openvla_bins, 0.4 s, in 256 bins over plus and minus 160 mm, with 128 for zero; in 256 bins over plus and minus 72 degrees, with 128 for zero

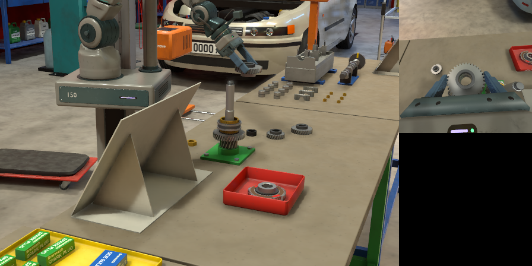R 159 -214 1853, 65 76 -1, -35 29 -89, 86. Base. Camera 1420, 1 -95 -30

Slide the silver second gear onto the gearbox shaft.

92 134 63 128 145 133 169 128 128 128
